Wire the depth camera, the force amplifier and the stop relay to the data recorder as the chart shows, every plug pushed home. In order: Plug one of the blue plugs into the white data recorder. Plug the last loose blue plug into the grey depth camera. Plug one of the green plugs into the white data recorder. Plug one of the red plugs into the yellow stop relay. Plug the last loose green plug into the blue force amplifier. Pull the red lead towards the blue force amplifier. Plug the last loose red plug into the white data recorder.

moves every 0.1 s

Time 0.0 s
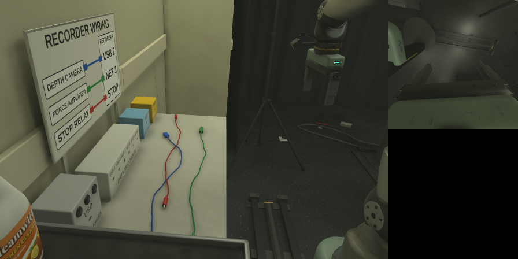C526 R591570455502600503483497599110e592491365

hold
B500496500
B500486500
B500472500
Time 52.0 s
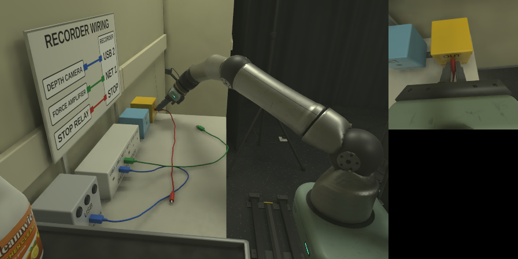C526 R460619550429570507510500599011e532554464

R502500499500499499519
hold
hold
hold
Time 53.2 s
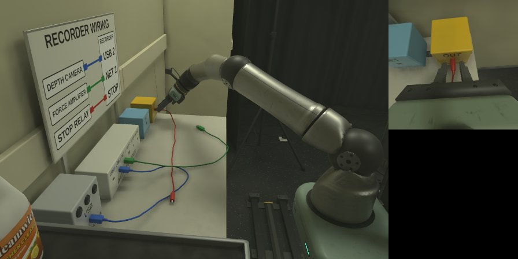C526 R461619550430571507509500600030e532554464

hold
hold
hold
hold
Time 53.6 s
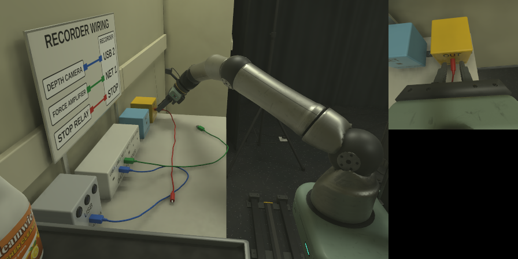C526 R461619550430571507509500600030e532554464

hold
hold
hold
hold
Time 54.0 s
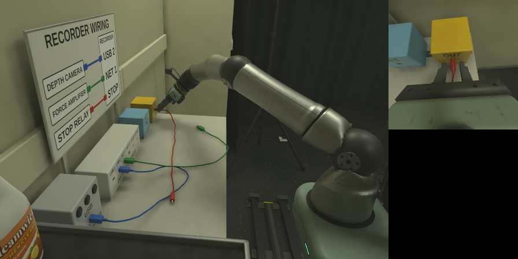C526 R461619550430571507509500600030e532554464

hold
hold
hold
hold
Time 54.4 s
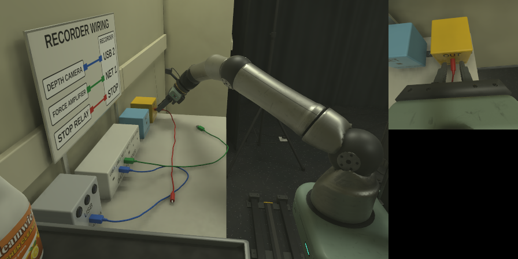C526 R461619550430571507509500600030e532554464

hold
hold
hold
hold
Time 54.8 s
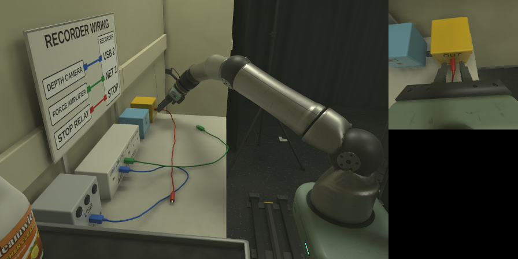C526 R461619550430571507509500600030e532554464

hold
hold
hold
hold
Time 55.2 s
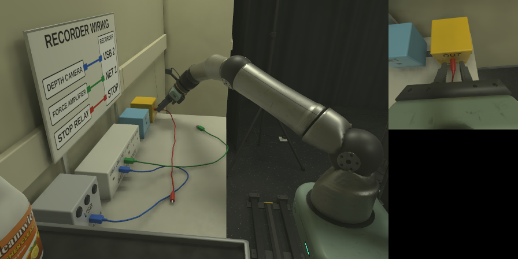C526 R461619550430571507509500600030e532554464

hold
hold
hold
hold
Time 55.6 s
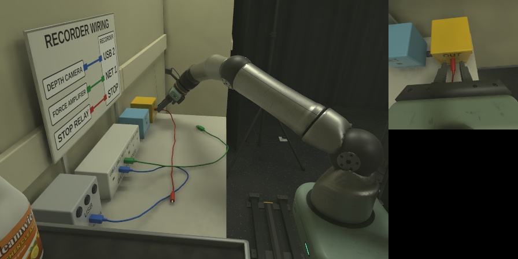C526 R461619550430571507509500600030e532554464

hold
hold
hold
hold
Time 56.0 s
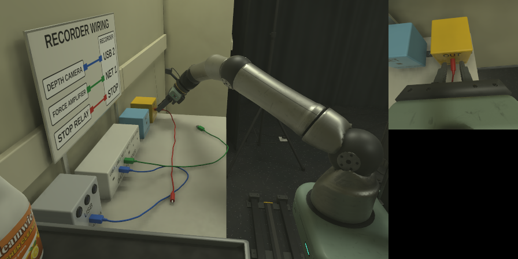C526 R461619550430571507509500600030e532554464

hold
hold
hold
hold
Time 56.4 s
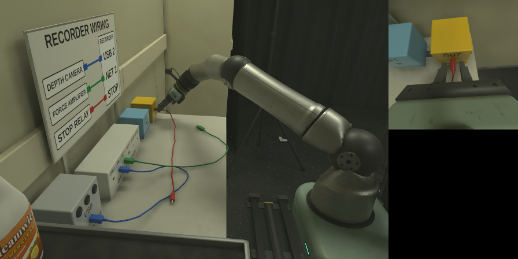C526 R461619550430571507509500600030e532554464

hold
hold
hold
hold
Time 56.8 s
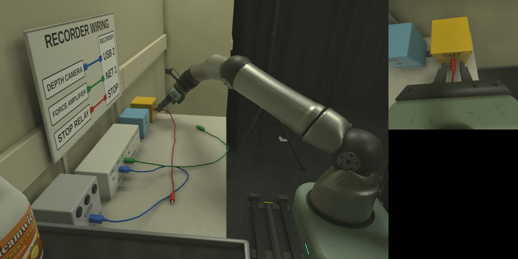C526 R461619550430571507509500600030e532554464

hold
hold
hold
hold
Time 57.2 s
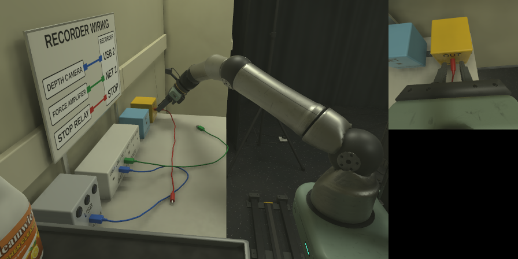C526 R461619550430571507509500600030e532554464

hold
hold
hold
hold
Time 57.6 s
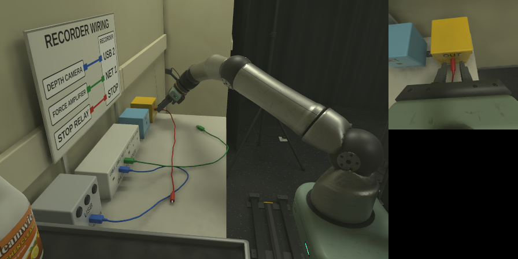C526 R461619550430571507509500600030e532554464

hold
hold
hold
hold
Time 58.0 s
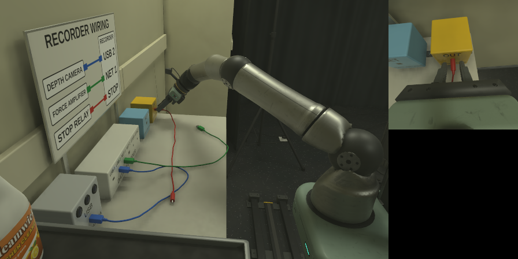C526 R461619550430571507509500600030e532554464

hold
hold
hold
hold
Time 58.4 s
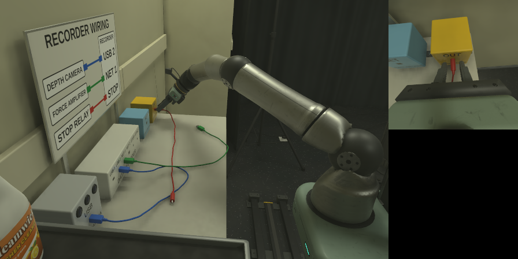C526 R461619550430571507509500600030e532554464

hold
hold
hold
hold
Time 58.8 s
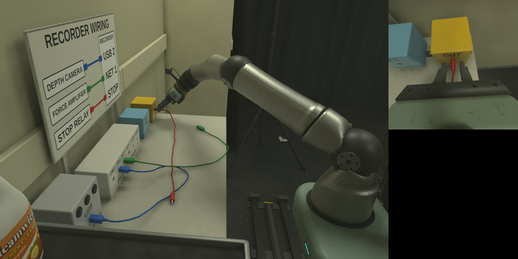C526 R461619550430571507509500600030e532554464

hold
hold
hold
hold
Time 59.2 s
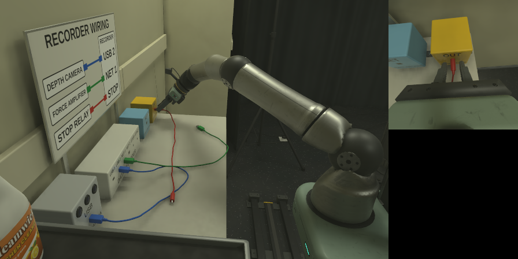C526 R461619550430571507509500600030e532554464

hold
hold
hold
hold
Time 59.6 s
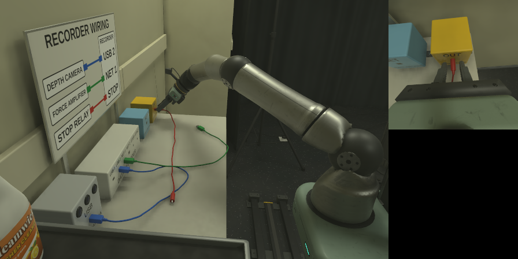C526 R461619550430571507509500600030e532554464

hold
hold
hold
hold
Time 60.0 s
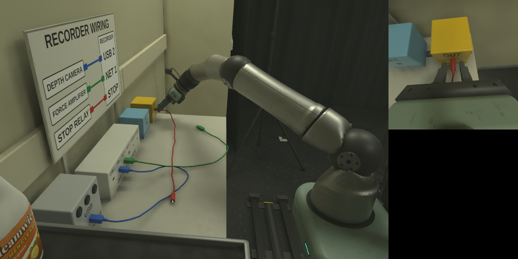C526 R461619550430571507509500600030e532554464

hold
hold
hold
R506494499
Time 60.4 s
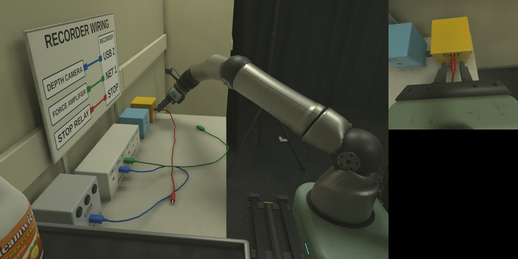C526 R461619550430571507509500600030e532554464

R513487498500501500500e500486493
R522482494500505500500e500473484
R529482489500509500500e501462476
R533484483499512500500e501459469
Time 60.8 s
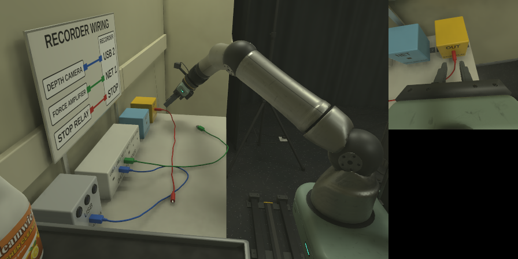C526 R470612548430571512517500599030e533543457

R533489480499516499500
R533493478500517499500
R533495476500517499500
R533498476499518498500
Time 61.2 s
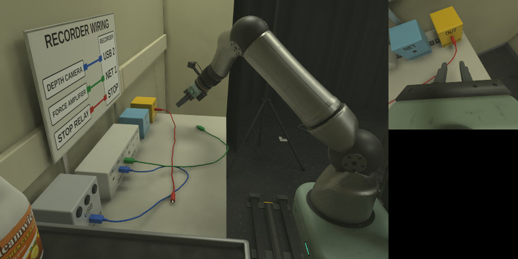C526 R487608537437571531544500590030e535525442

R532500476499517498500e506475467
R533502476499517499500e507478469
R533505476499518499500
R532508477500517499500
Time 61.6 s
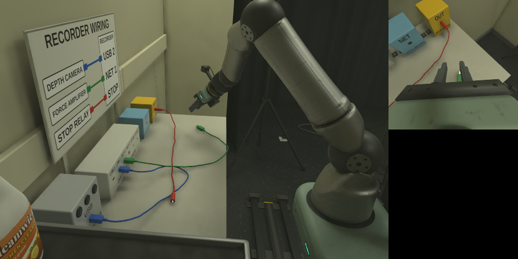C526 R502610526448572546566501575030e539515428

R530512480500516499500
R521520488499514499500
R511525497499512499500
R504520501500507499500
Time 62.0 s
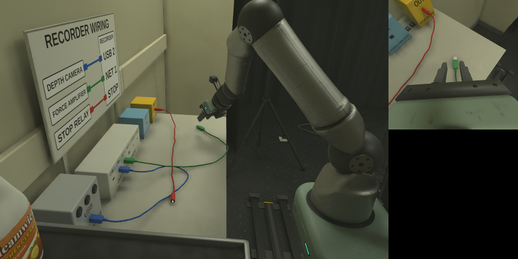C526 R510619522459573554580500560030e537515422

R500510502
R499505502500501500500
hold
hold
R499500500
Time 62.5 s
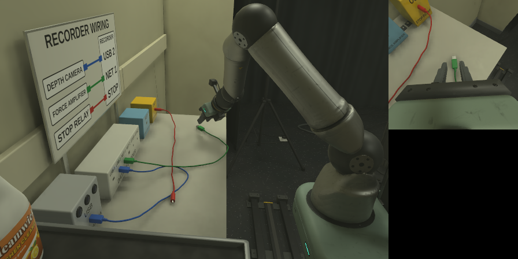C526 R510620523459573555581500559030e534518423

hold
hold
hold
R499505504
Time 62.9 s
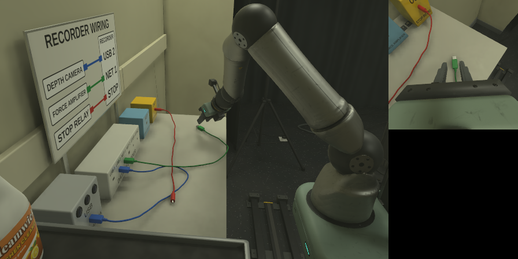C526 R510621523459573555580500559030e534518423

R497510507
R497514508500501500500
R498515507
R498515505
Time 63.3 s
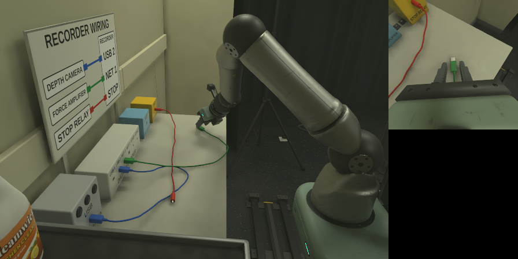C526 R508626526460573555581500559030e529523426

R498513503
R499508501
R500503500
hold
hold
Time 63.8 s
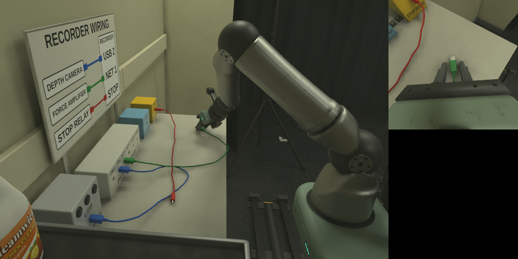C526 R508630527460573555581500559030e527527427

R500500500500500500470
hold
hold
hold
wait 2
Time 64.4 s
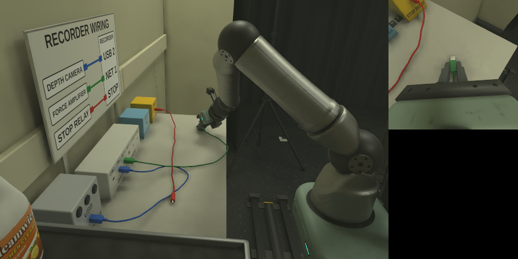C526 R508630527460573555581500559016e527527427

R499492500
R497483499500498500500
R491479496500493500500
R484480494500488500500
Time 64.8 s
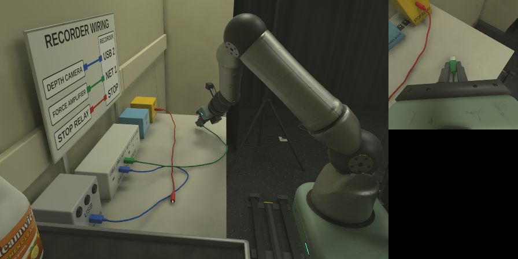C526 R506624526457573553578500563016e530522426

R479482491500485500500
R477486490499484500500
R477489490499483500500
R477491490500483500500
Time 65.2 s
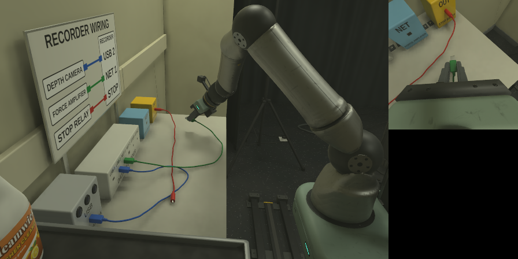C526 R496617522446573541560500580016e535518427

R476494490500483500500
R476497490500483500500
R476500490500483500500
R475503489500483501500
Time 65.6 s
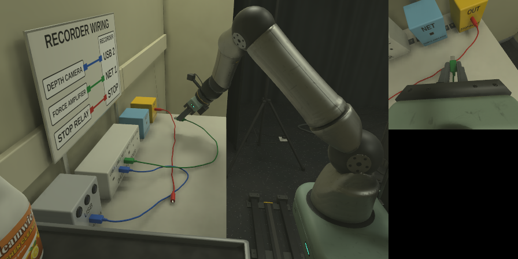C526 R487615518438573528541500591016e534520429

R473506490500484501500
R472507492500486500500
R471509494500488500500
R471509497500490500500
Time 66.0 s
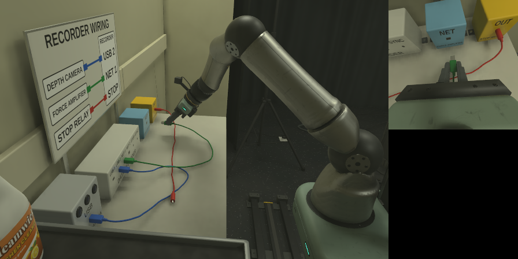C526 R475618513433573512518500598016e530526433

R480507499500493500500
R489504500
hold
R498501500
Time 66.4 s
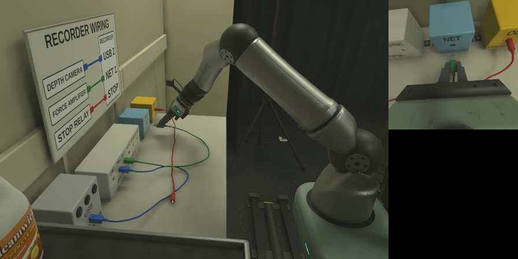C526 R467621513432573507510500600016e528529435

hold
hold
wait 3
R498498501
R495496502
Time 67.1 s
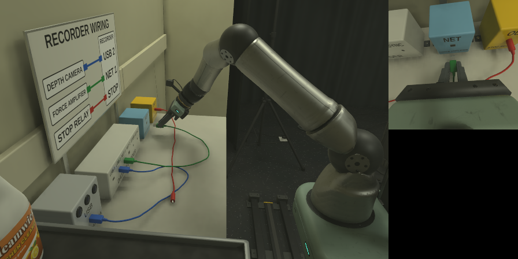C526 R467621513432573507510500599016e528529435

R493496503500500499500
R491496503
R491497502
R492498501
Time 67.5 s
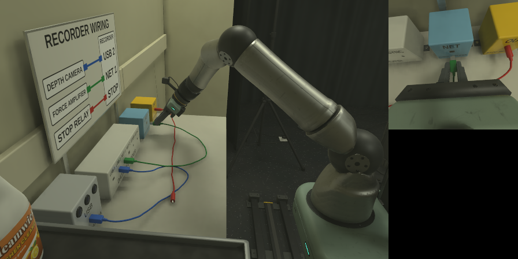C526 R463619514433574507510500599016e527531435

R493500501
R493500501
R494500500
R495500500
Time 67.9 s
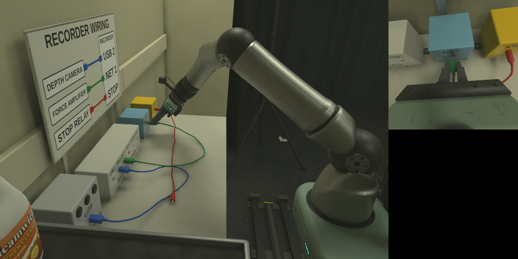C526 R460619514433574507510500599016e526532436

R494500501
R493500501
R493500501
R493500501
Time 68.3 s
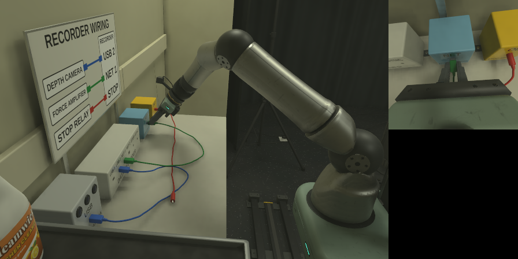C526 R458619514433574507510500600016e526533436

R491500501e495507499
R490500501500500501500
R491500501
R493500501
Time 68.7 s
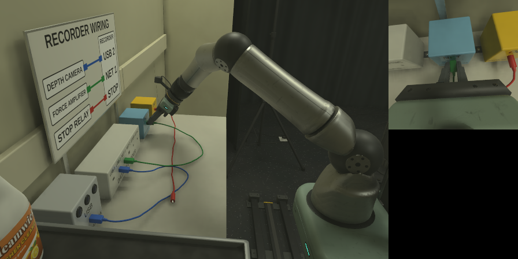C526 R457619514434574506510501600016e524535436

hold
hold
R498500500
R501500500
R502500500
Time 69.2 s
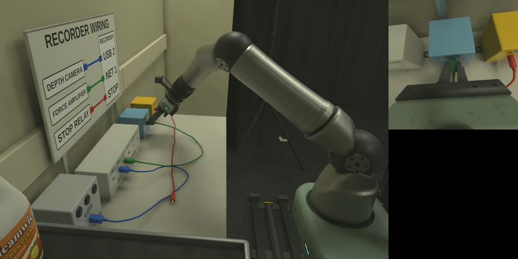C526 R457619514433574506510500600016e525534435

hold
hold
R502500500500500499515
hold
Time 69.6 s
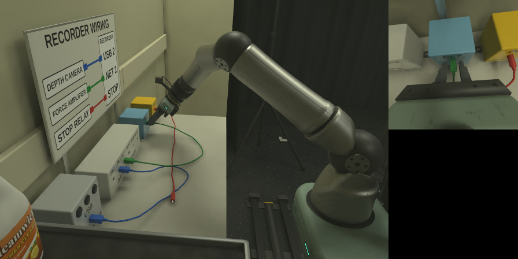C526 R457619514433574507510500599031e525534435

hold
hold
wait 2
R506493499500500500491
R513487497500499500500
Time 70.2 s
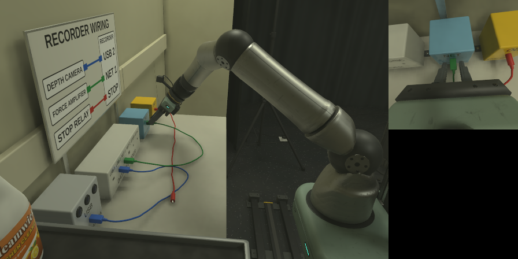C526 R459617514433574507510500600022e526533435

R518483493500494500500
R520485488500489500500
R519489484500485500500
R515493481500483500500
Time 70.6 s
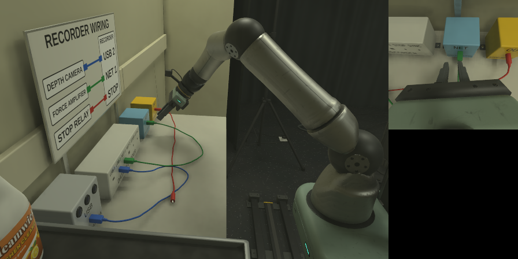C526 R467611508433574495491500600022e531526435

R514497481500482499500
R514496481500482499500e503497503
R512497481500482500500e502498502
R511498480500482500500
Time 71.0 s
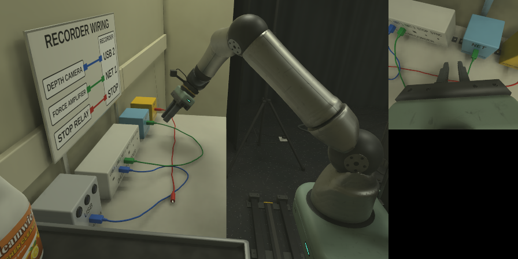C526 R473610500437574477465499594022e533524436

R510498481500482499500
R508497480500482499500
R506498479500482500500
R505498478500482500500
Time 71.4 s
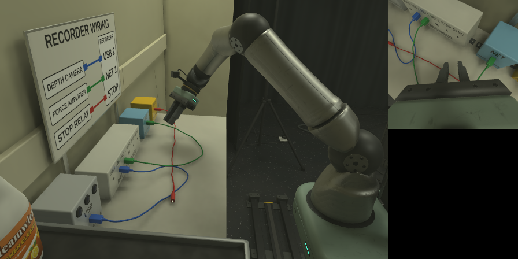C526 R477609491446575461440499580022e534523437

R503499478500482499500
R502500477500482499500
R501501477500482500500e494504496
R501501478500483500500
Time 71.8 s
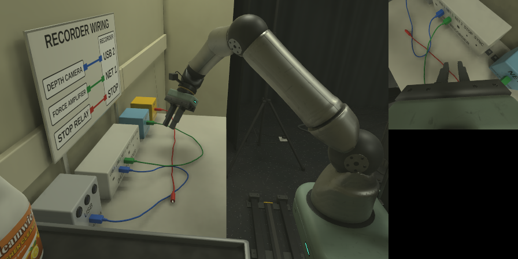C526 R478609480460575448420499561022e533524436

R501502478500483499500
R502502478500482499500
R503503478500482500500
R504504479500482500500
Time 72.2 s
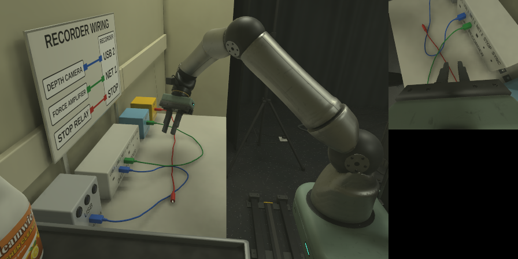C526 R479610471475576440407499537022e531525434

R505505480501483499500
R506507479500483499500e493504491
R506509480500483500500e492505491
R505512481500484500500
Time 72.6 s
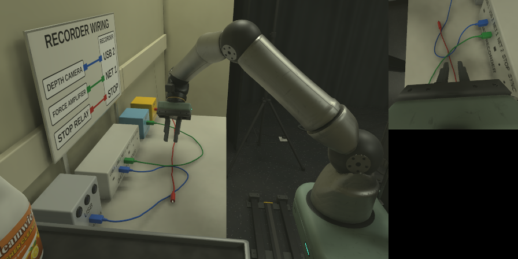C526 R482613463490576436401500514022e528527431

R504516481500486500500
R504519483500488499500
R503515489500493499500
R501509494501497500500
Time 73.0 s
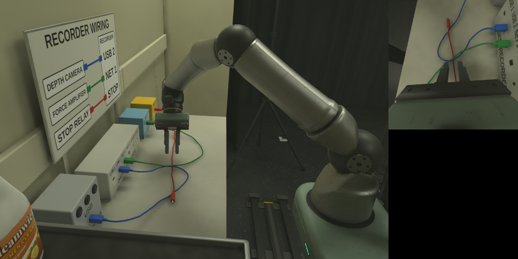C526 R483620456502576436400500497022e525529429

R500505498
R500502499
hold
R500500500
hold
